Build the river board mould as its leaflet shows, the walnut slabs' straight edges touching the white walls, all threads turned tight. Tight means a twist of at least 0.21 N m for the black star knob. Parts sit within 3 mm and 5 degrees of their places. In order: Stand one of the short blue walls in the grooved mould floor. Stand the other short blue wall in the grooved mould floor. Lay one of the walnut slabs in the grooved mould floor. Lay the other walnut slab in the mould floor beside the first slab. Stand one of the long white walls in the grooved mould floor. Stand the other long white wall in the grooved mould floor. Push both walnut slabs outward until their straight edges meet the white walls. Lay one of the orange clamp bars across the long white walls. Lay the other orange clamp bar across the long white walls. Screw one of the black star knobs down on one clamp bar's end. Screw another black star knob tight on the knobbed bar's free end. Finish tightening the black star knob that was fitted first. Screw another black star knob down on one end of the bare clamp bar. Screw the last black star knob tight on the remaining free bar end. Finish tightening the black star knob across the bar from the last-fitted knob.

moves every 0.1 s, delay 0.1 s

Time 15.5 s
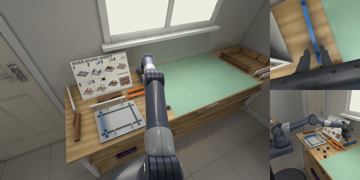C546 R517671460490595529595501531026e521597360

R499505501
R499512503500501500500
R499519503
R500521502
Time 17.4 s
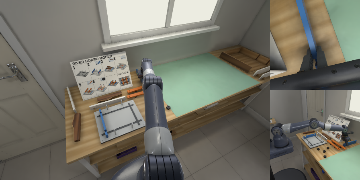C546 R516681461490595529595501530012e521605362

R508467489499489496500
R513468480498481492500
R517471475497476491500
R517477473496475491500
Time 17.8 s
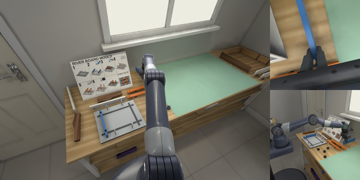C546 R520669456493596526588494548012e523589358

R518481473495475492500
R517482474495475492500
R516484474496475493500
R514485474496474494500
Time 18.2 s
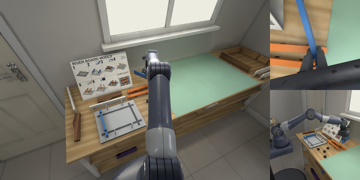C546 R528661443497599516558489581012e525578353

R511488474495474494500
R508491475495474494500
R504493476495474495500
R501494476495475496500
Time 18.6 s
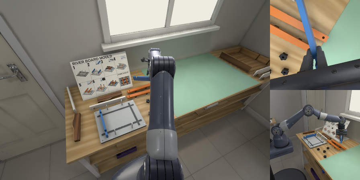C546 R532657434500600509527491596012e526570349

R497496476494474497500
R494498477494474498500
R491500478495474498500
R488501478495474499500
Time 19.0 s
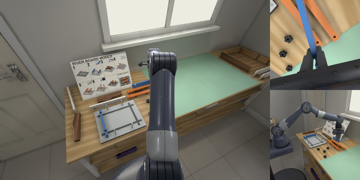C546 R530656424503600501487499599012e524564345

R485503478494474499500
R483505479494474499500
R481506479494474500500
R481507479494474501500
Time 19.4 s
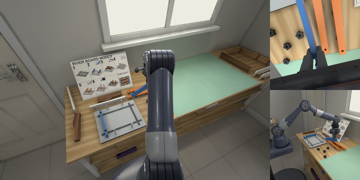C546 R523658415506600494450508586012e520561343

R481507479494473502500
R481506480494474502500
R480506479494474502500
R480507479494474502500
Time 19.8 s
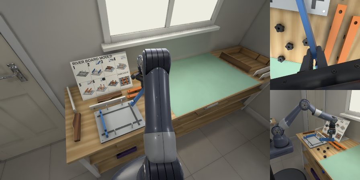C546 R514662406507599487417513554012e515560342

R480507479494474503500
R480507479494474503500
R480507480493475504500
R481508480493475504500
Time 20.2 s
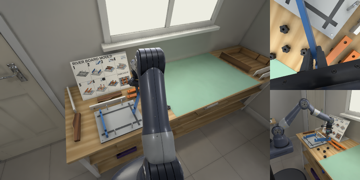C546 R505665397509598481402513517012e510559340

R481509479493474505500
R480509479493474505500
R481510480493475505500
R482513480493477505500
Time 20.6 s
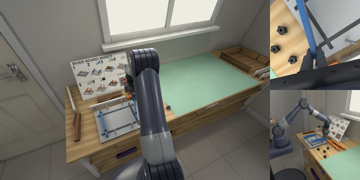C546 R497669390511596476402506482012e504560340

R488516486495484504500
R494517492497491502500
R498510497499497501500
hold
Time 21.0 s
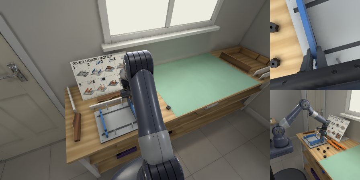C546 R492677385512595472408500461012e502563342

hold
R501501500501500500500
R502503500502500500500
R502503499
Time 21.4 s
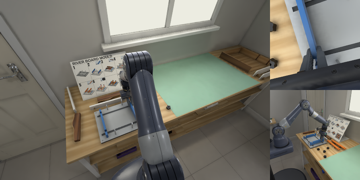C546 R492677385512595473408500461012e502563342

R501502499501500501500
R501502498
R501501498
R501501499499500499500
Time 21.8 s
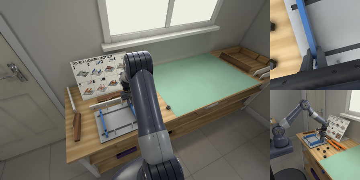C546 R493679385511596474408500461012e502563342

R501503499
R500503500499500500500
R500503500
R500502500500501500500
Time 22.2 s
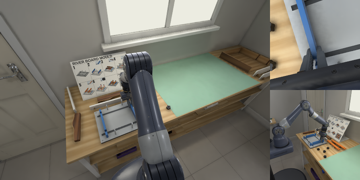C546 R493680385512595472408500461012e501565343

hold
hold
R501502499500500500510
R501502499500500500509
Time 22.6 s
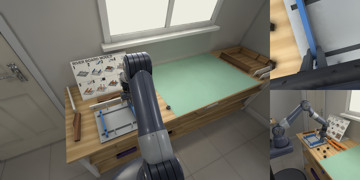C546 R493680385512595472408500461019e501565343

hold
hold
R500497499
R500488499
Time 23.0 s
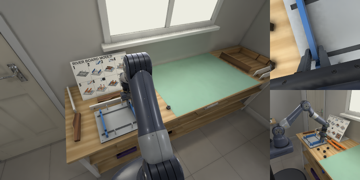C546 R493680385512595472408500462021e501565343

R500476499
R500462500501501500500
R496454502502504500538
R481464509505518497500
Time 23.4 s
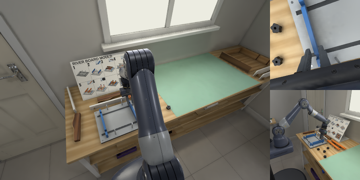C546 R492665385511596473407501464027e503557337

R466479517509532494500
R458491522511540494500
R456497523511542495500
R456501522510542496500
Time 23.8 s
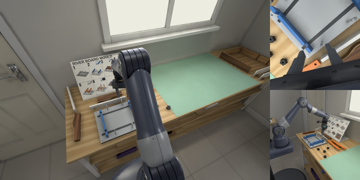C546 R473660395507598483404511526059e496559337

R455501522510544497500
R456501522510544499500
R457502522510542500500
R460511521509540501500
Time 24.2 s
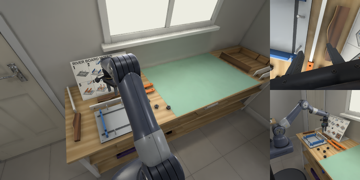C546 R454661405502600495440505580059e488566339

R466520518507534502500
R480525511504521502500
R494524503
R502515500
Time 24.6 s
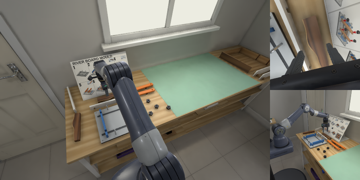C546 R446671409500600499462501593059e483575342

R502505499
hold
hold
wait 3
R502499500
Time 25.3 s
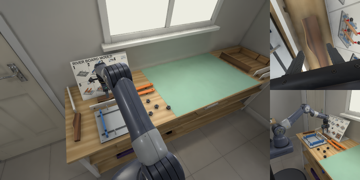C546 R446672409500600500462500592059e483575343

hold
hold
hold
R499499499500503500497
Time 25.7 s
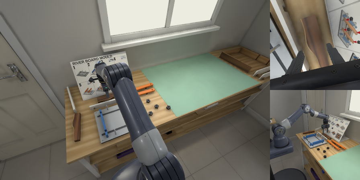C546 R447672409500600500462500593059e483575343

R498499498500507500500
R497498497501508500500
R498498497501507500500
R499498498500504500500
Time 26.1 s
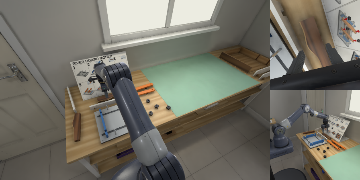C546 R445671409500600501471499596056e482575342

hold
hold
R500499500500497500507
R500499502500493500500
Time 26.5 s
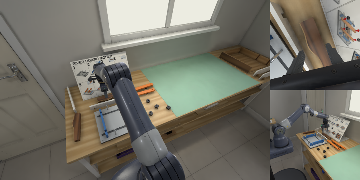C546 R445671409500600500469500595062e482575342

R500499503500491500500
R501499502500491500500
hold
R501499500500498500500
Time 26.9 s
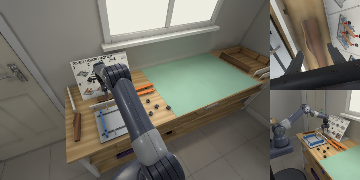C546 R445671410500600500460500592063e482576343

hold
hold
R501508498500501501496
R502517497500502501500
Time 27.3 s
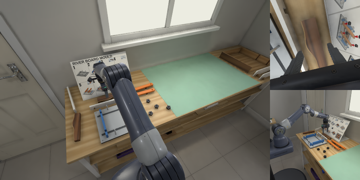C546 R445672410500600500460500592062e482577343

R502524498
R502527498500501500500
R501523499
R501516499
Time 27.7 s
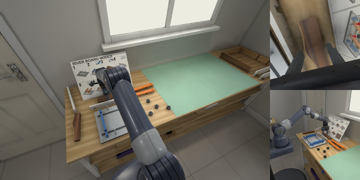C546 R445684409500600500462500592059e481582345

R501507499501500500500
hold
hold
R500499500500500500460
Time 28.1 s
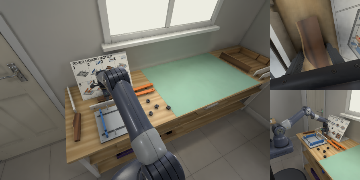C546 R446685409500600500462500592059e480582345

R500499500500500500460
R501499499500500500460
R501499499500500500490
R501499500500500500490
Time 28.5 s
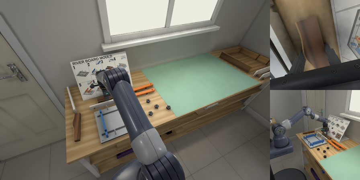C546 R446685409500600500462500592049e480582345

R501499500500500500490
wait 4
R501488499
R501475499
R502461496
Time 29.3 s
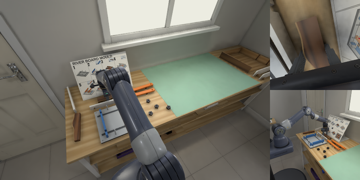C546 R446682409500600500462500592049e481580344

R505454491
R511459477
R518471463
R521485455500500500500
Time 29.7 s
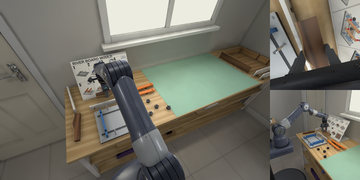C546 R449666402500600500462499592049e486563335

R523492452
R523499453
R522503455
R519508460
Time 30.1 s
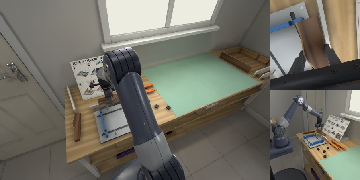C546 R458663382500600501462499592049e491550324

R516513466
R511517479
R506517490
R503511496
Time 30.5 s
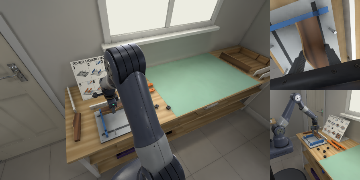C546 R464671370500600500461500592049e492548322

hold
hold
hold
R499497500500500501500
R498497500499500503500
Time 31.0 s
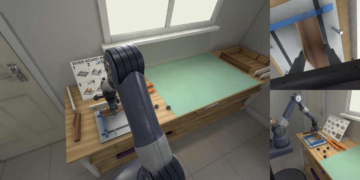C546 R464671369499600500461500592049e492548322

R499500500499500503500
R500503500499500503500
R501504500
R503503500
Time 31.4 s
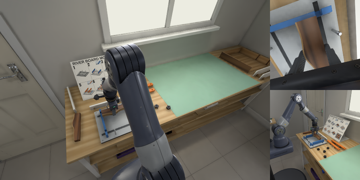C546 R463672370495600499461500592049e492549323

R503502500
R503502500501500499500
R502505500501500497500
R500508500501500497500
